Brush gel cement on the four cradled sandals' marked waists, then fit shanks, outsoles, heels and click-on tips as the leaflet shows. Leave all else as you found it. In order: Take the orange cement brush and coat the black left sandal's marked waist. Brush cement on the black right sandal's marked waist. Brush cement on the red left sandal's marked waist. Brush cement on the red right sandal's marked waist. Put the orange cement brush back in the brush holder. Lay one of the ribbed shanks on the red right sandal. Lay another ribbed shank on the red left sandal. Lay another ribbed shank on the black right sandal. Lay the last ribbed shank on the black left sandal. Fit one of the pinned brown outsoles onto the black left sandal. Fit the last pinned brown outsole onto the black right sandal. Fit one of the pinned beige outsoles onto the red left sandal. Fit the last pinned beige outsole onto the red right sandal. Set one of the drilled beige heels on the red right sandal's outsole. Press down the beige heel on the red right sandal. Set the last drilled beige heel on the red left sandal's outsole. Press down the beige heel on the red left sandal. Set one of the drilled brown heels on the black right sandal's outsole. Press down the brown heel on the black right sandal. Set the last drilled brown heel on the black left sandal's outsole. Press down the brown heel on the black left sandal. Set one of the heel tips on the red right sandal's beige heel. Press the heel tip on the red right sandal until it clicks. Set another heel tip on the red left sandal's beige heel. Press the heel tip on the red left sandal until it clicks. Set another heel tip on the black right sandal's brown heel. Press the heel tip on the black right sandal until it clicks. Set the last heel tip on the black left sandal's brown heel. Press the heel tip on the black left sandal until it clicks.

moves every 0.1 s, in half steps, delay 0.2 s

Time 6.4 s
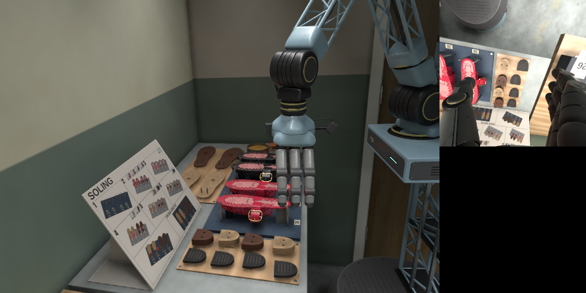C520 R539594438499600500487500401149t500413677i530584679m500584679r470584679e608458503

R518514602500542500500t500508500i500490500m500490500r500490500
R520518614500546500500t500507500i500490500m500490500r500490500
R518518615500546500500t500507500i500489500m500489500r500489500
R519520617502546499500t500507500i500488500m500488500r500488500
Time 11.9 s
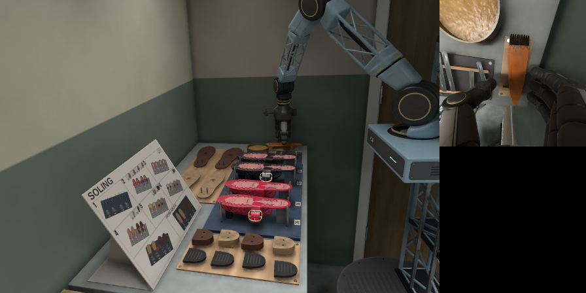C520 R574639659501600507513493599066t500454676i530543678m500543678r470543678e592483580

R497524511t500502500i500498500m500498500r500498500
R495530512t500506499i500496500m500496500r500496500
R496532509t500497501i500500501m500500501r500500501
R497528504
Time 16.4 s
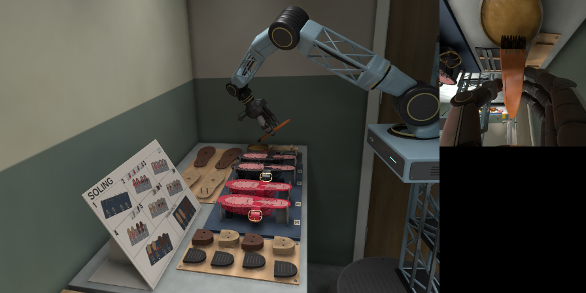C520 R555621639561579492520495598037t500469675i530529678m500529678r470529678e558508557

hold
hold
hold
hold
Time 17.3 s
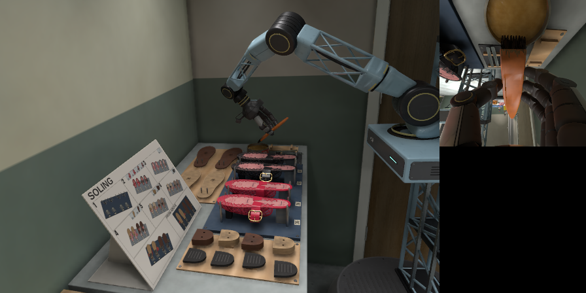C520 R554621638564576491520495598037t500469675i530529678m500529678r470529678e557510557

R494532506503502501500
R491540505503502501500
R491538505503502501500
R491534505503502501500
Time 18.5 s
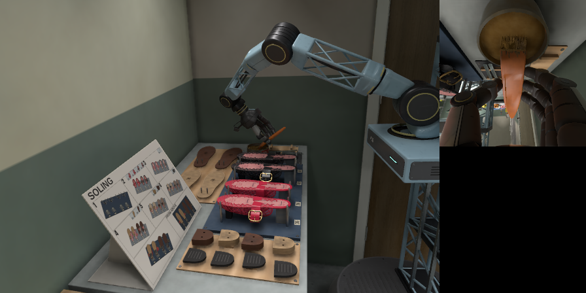C520 R551632640564577491522493597037t500469675i530529678m500529678r470529678e554517560

R509456491
R508450482
R505450459499500498500
R501454434
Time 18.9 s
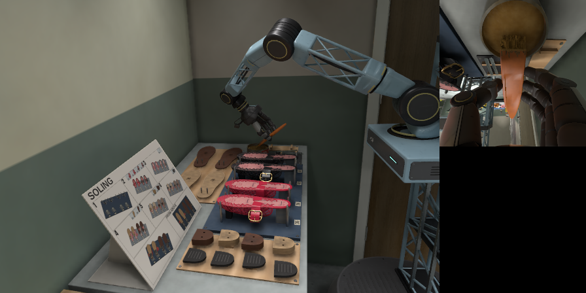C520 R552626639564577492522492597037t500469675i530529678m500529678r470529678e556511557

R497460409e510452429
R494464399
R494468395
R493472397
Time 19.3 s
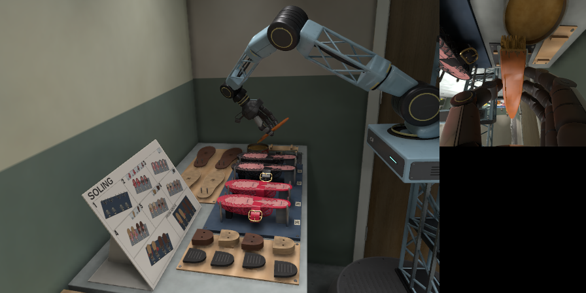C520 R553617625564576492522493597037t500469675i530529678m500529678r470529678e558501544

R494480412
R495488432
R499494460
R498496479
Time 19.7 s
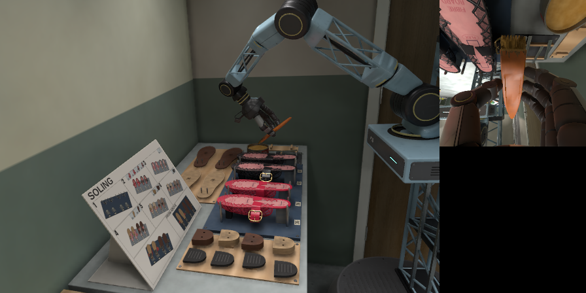C520 R551612606564576492522492597037t500469675i530529678m500529678r470529678e562494532

hold
hold
hold
hold
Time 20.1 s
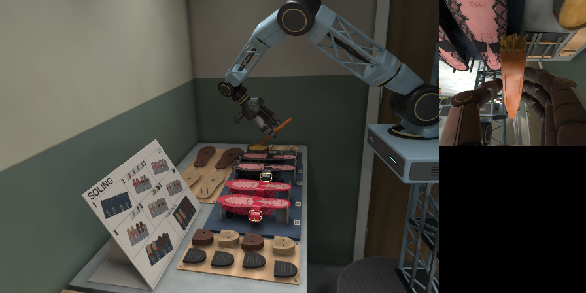C520 R551612601564576491522493597037t500469675i530529678m500529678r470529678e562493531

hold
hold
R501500502
R502500504
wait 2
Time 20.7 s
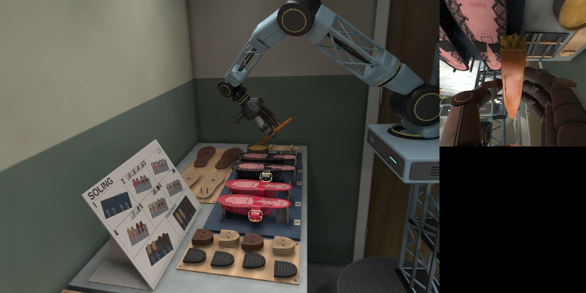C520 R551612602564576491522493597037t500469675i530529678m500529678r470529678e562493531

hold
R502502495
R500504487
R500508466
R499514448
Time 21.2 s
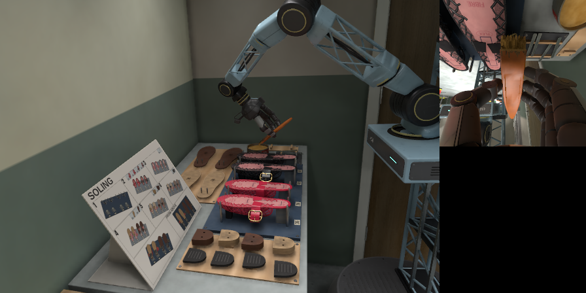C520 R551612601564576491522493597037t500469675i530529678m500529678r470529678e562493531

R503524437
R509532441
R519534456t500523492m500485496r500487497
R534528470
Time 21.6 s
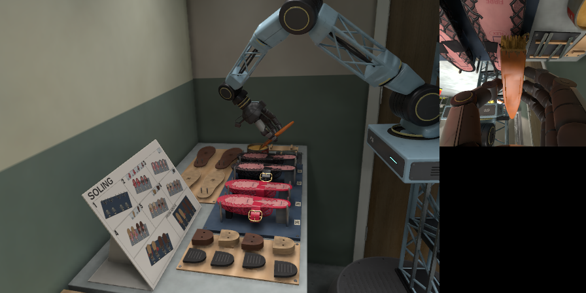C520 R551616591564576491522493597037t500469675i530529678m500529678r470529678e563492525

R549518481
R558508485
R564500484
R566500483
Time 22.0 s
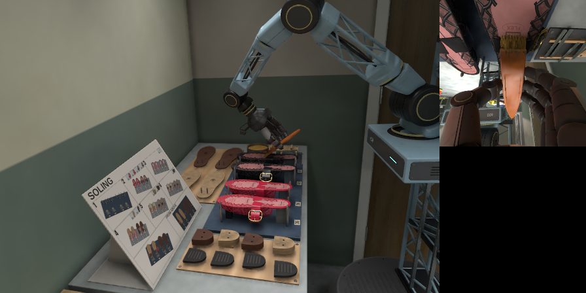C520 R559621585564576491522493597037t500469675i530529678m500529678r470529678e565489522

R568500482
R566500483
R562500485
R559498487
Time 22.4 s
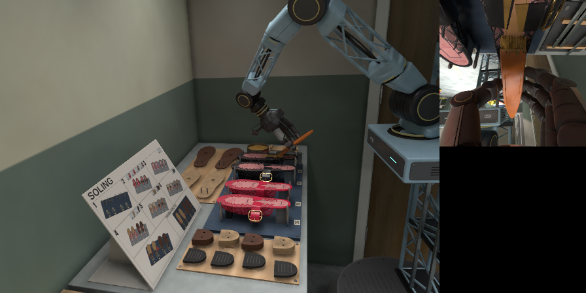C520 R572621582564576491522493597037t500469675i530529678m500529678r470529678e570483520

R551494489
R540486490
R517476489
R492468484
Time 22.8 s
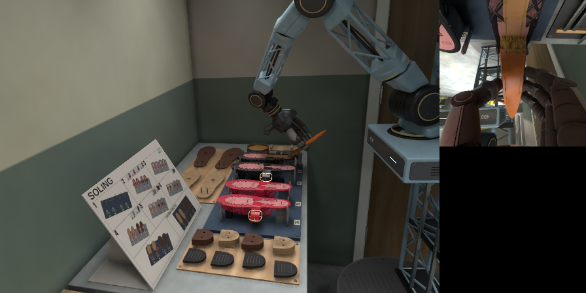C520 R583620579564576491522493597037t500469675i530529678m500529678r470529678e575479519

R455472474
R427484464
R404496456
R397500451
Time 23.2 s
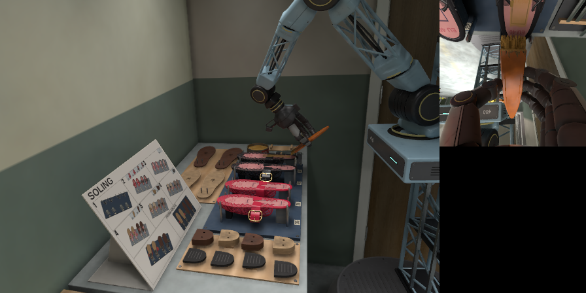C520 R579615575564576491522493597037t500469675i530529678m500529678r470529678e577477516

R394504450
R394506450
R406510455
R425516461
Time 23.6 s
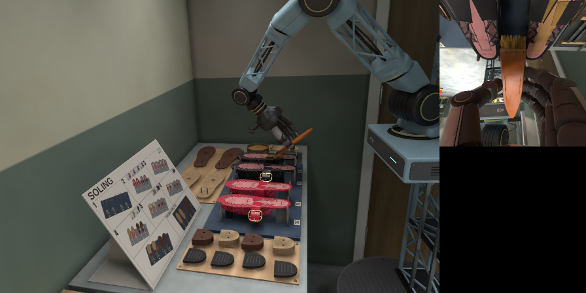C520 R559615566565576492522492597037t500469675i530529678m500529678r470529678e571483511

R460522472
R493526479e488514486
R528520485
R549512485
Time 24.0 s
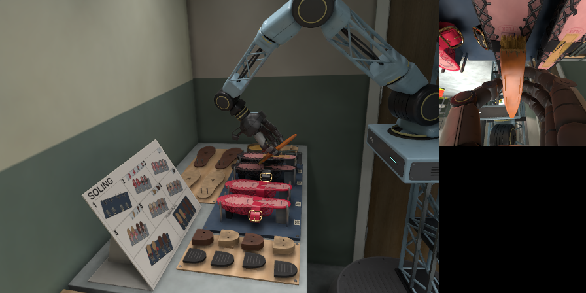C520 R546618558565576491522493597037t500469675i530529678m500529678r470529678e566489508

R562506485
R567502485
R568500484
R566500483
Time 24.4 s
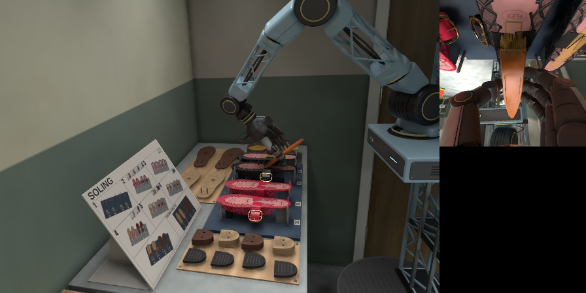C520 R556621555564576491522493597037t500469675i530529678m500529678r470529678e570484506

R564500484
R562500485
R556496486
R546492489
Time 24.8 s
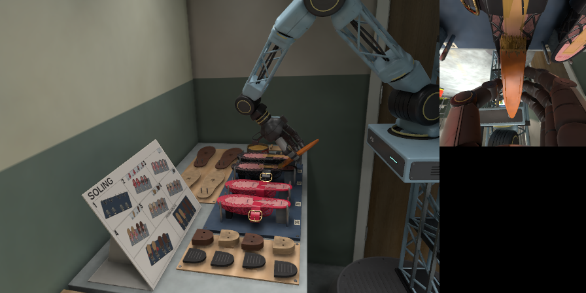C520 R569621552564576491522493597037t500469675i530529678m500529678r470529678e576479504

R530480488
R510472485
R479468473
R451474460
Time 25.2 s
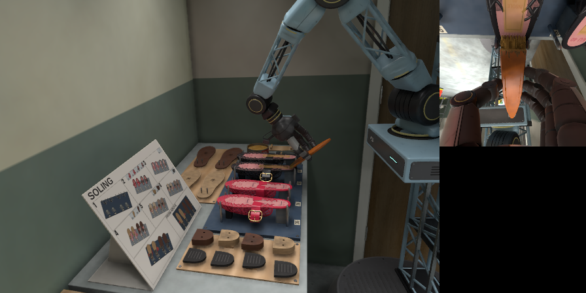C520 R577618549564576491522493597037t500469675i530529678m500529678r470529678e582474503

R425484449
R417494442
R423498448
R440500460
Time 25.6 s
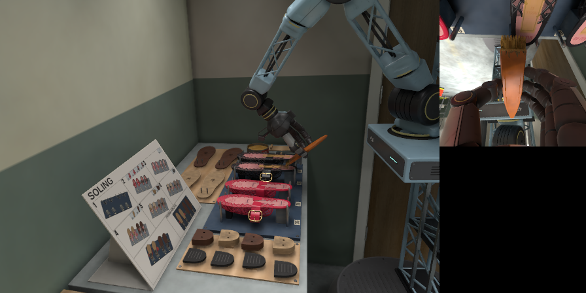C520 R567614541564576491522493597037t500469675i530529678m500529678r470529678e582475499

R467500477
R488500490
hold
hold
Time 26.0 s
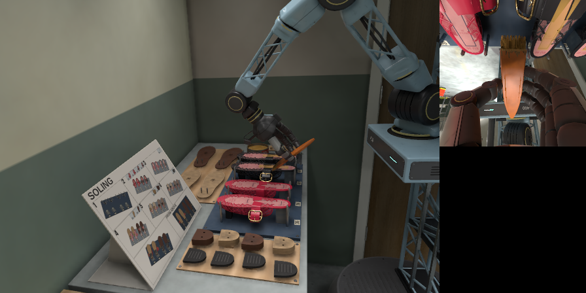C520 R556614534565576492522492597037t500469675i530529678m500529678r470529678e579478496

hold
R497500499
R494500497
hold
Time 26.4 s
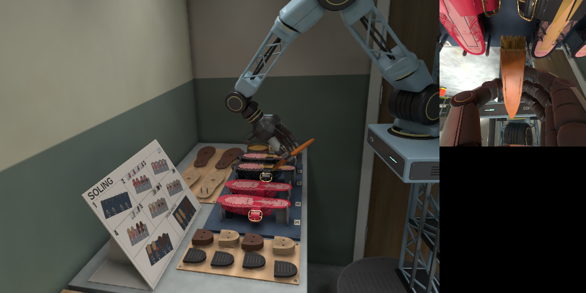C520 R556614534564576491522493597037t500469675i530529678m500529678r470529678e579478497

hold
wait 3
R496500497
R490500494
R471502479
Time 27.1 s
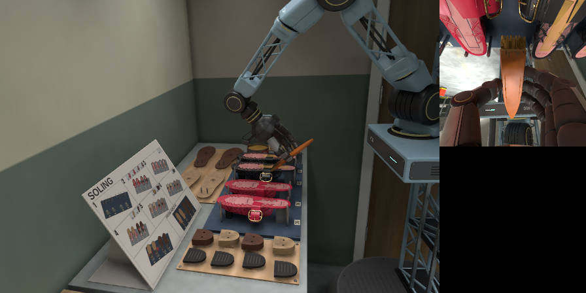C520 R556614533564576491522493597037t500469675i530529678m500529678r470529678e579478496

R452504465
R430508449
R420512443
R423518446
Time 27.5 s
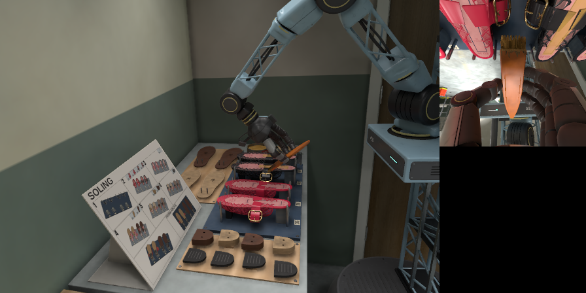C520 R549614528564576491522493597037t500469675i530529678m500529678r470529678e576482494

R441522452e471540475
R472526465
R506526477
R535520486
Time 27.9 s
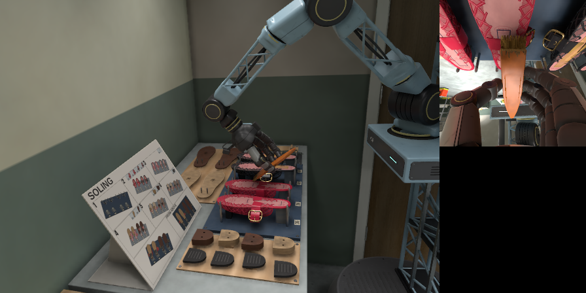C520 R535618518565576491522493597037t500469675i530529678m500529678r470529678e570490489

R552510486
R562504485
R566502483
R568500484
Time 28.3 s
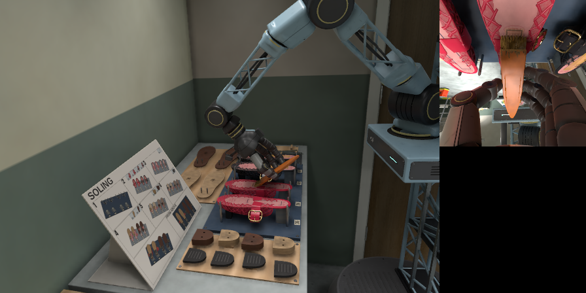C520 R542621514564576491522493597037t500469675i530529678m500529678r470529678e573487487

R567500485
R565500486
R560500486
R552496488
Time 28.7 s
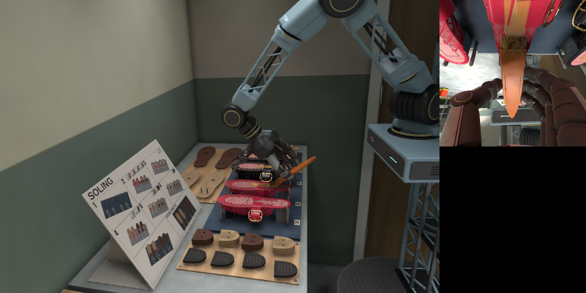C520 R555622511564576491522493597037t500469675i530529678m500529678r470529678e580480486

R544490490
R528480489
R509472486
R473470478
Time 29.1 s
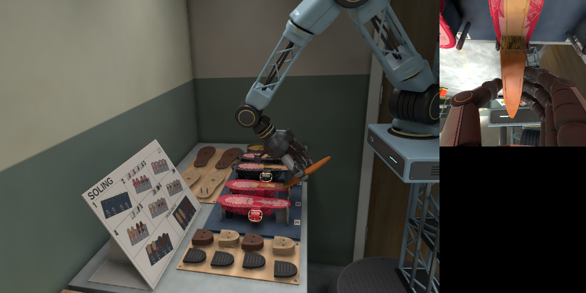C520 R565621509564576491522493597037t500469675i530529678m500529678r470529678e586476486

R443478469500500500500
R415490459
R403498454
R395502452
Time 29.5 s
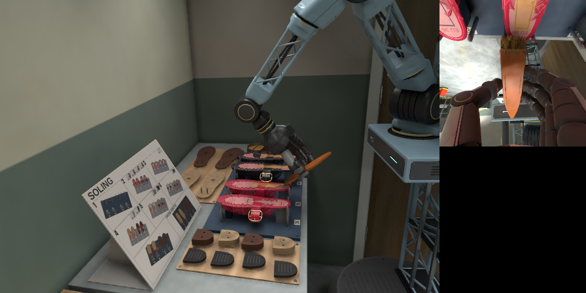C520 R559615504564576491522493597037t500469675i530529678m500529678r470529678e585477484

R394504450e453556475
R399508452
R411512457
R440520469
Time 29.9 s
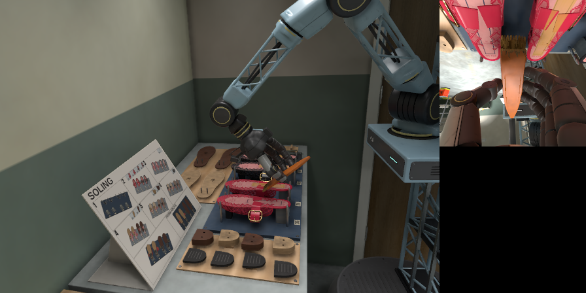C520 R538615494564576491522493597037t500469675i530529678m500529678r470529678e576487479

R473526476
R511524483
R537518485
R556508486
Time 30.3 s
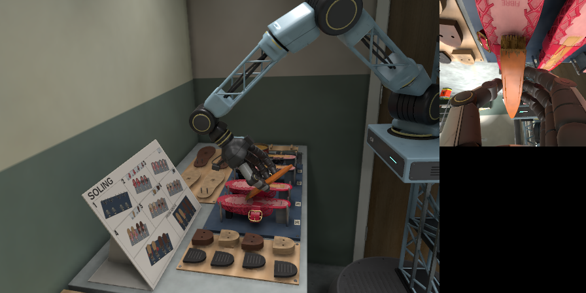C520 R528620487564576491522493597037t500469675i530529678m500529678r470529678e571494477

R564504484
R566500483
R567500485
R564500484
